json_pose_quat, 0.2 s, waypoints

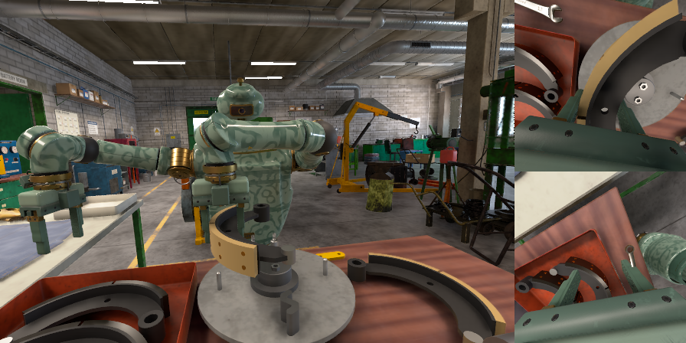R 512 -414 152, -1 -1 -100, -99 14 1, 74. L 559 -42 159, -1 0 -100, -5 100 0, 58. Base. Camera 1040 13 358, -99 4 -14, 5 100 -4
{"right": {"position": [0.512, -0.414, 0.152], "rotation": [0.006, 0.655, -0.756, 0.001], "gripper": 0.074}, "left": {"position": [0.559, -0.042, 0.159], "rotation": [0.004, 0.025, -1.000, 0.000], "gripper": 0.058}, "base": [0.000, 0.000, 0.000]}

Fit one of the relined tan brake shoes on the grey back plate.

{"right": {"position": [0.510, -0.413, 0.153], "rotation": [0.005, 0.655, -0.756, 0.001]}, "left": {"position": [0.561, -0.068, 0.152], "rotation": [-0.003, 0.024, -1.000, -0.005], "gripper": 0.048}}
